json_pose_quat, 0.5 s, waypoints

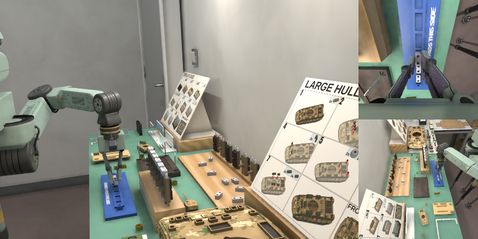R 503 54 857, 0 0 -100, -100 0 0, 14. Base. Camera 459 -1035 1275, 24 95 -22, 96 -26 -6
{"arm": {"position": [0.503, 0.054, 0.857], "rotation": [0.001, 0.705, -0.709, -0.002], "gripper": 0.014}, "base": [0.000, 0.000, 0.000]}

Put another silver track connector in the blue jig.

{"arm": {"position": [0.502, 0.054, 0.847], "rotation": [-0.001, 0.705, -0.709, 0.001], "gripper": 0.000}}
